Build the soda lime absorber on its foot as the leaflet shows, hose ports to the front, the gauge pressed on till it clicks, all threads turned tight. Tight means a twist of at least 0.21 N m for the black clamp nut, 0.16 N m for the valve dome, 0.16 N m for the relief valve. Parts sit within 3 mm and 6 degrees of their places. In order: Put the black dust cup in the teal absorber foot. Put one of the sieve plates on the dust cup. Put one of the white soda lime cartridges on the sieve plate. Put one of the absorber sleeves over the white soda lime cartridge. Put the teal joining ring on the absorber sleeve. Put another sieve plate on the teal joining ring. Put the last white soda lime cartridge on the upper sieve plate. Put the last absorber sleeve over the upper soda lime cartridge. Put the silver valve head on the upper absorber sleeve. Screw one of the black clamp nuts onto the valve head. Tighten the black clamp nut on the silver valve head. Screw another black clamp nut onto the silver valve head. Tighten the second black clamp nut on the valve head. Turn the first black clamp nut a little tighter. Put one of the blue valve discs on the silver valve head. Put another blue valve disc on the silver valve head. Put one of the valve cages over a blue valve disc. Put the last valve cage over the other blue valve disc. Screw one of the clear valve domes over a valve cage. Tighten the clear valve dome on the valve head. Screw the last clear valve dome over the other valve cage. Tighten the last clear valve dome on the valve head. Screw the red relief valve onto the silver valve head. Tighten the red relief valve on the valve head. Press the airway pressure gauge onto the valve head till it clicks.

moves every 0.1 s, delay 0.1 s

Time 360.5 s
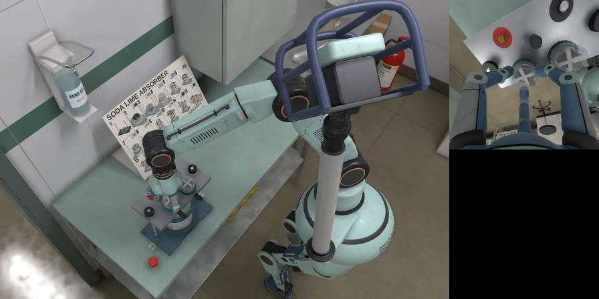C554 R458756394500600500598500479040t500472646i525515646m475514646e538669416

R500499500500555500500
R501499500500555500500
R501499500500554500500
R500499500500555499500
R500499500500554499500
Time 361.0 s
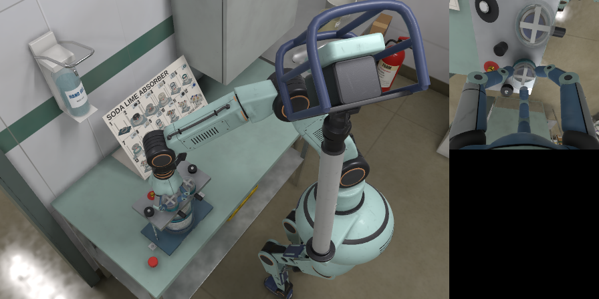C554 R458756394500600500532500405040t500472646i524515646m475514646e538669416

R500499500500554500500
R501499500500554500500
R501499500500555500500
R500499500500555500500
R500499500500555500500
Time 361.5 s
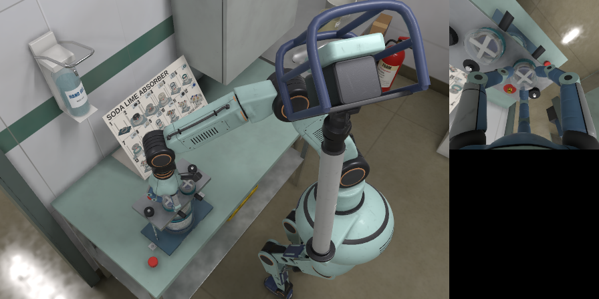C554 R459756394500600500435500424040t500472646i524515646m475514646e538669416

R500499500500554500500
R501499500500554500500
R501499500500554500500
R500499500500554500500
R500499500500554500500t500534481i462475471m539478472
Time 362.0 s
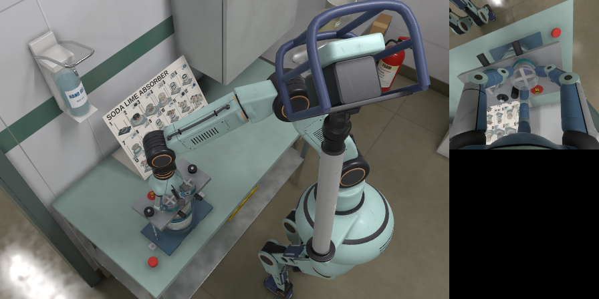C554 R459756394500600500401500516040t500473646i524515646m475514646e538669416

R500499500500555500500
R500499500500554500500
R500499500500554500500
R500499500500554500500
R500498500500554500500
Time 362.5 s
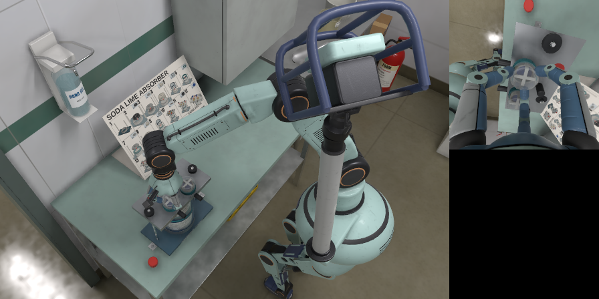C554 R459756394500600500463500593040t500472646i525514646m476515646e538669416

R500498500500555500500
R500499500500555500500
R500499500500555500500
R500498500500555500500
R500498500500550500500t500527487i469481481m530481481
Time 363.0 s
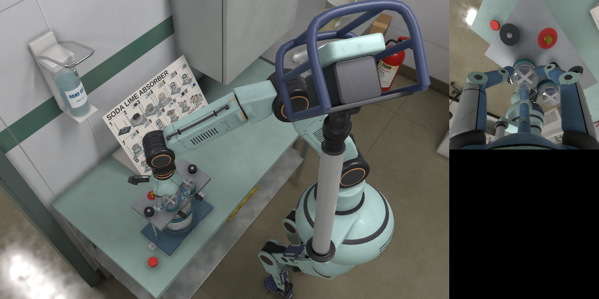C554 R458756394500600500562500579040t500472646i525514646m476515646e538669416

R501498500500531500500t500510497i488493496m511493496
R501498500500512500500t500499500i501500500m499500500
Rt500497500i502501500m498502500
R500499500500496500500t500496500i503502500m496502500
R500500500500476500500t500493500i505504500m494503500
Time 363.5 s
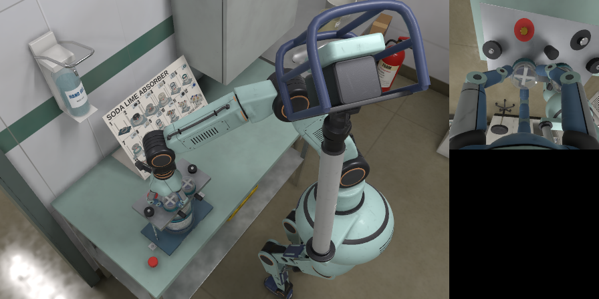C554 R459756394500600500586500550047t500469647i528516647m473516646e538669416

R500501500500456500500
R500500500500447500500t500497500i503502500
R500500500500446500500i501500500
R500500500500445500500
R500500500500445500500
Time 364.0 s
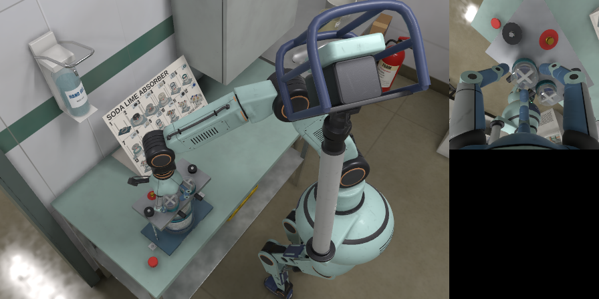C554 R459756394500600500519500598058t500463647i532519647m468519646e538669416

R500500500500446500500
R500500500500446500500
R500500500500446500500
R500500500500446500500
R500500501499446500500
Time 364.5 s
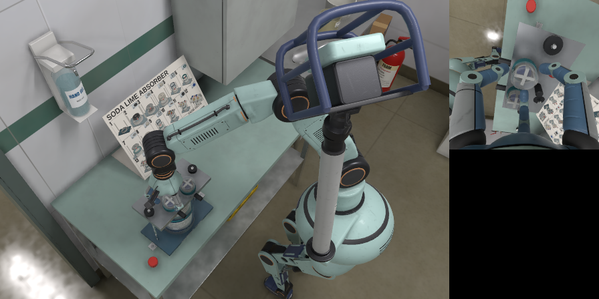C554 R459756394500600500425500566058t500463647i532518647m468519646e538669416

R500500501499446500500
R500500500500445500500
R500500499500445500500
R500500499500446500500
R500500500500446500500
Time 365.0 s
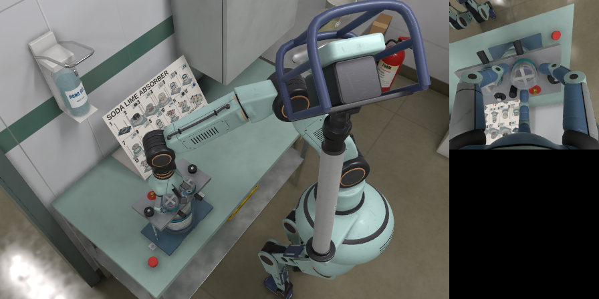C554 R459756394500600500405500469058t500463647i532518647m468519646e538669416

R500500500500446500500
R500500500500446500500
R500499500500445500500
R500499500500446500500
R500500500500446500500
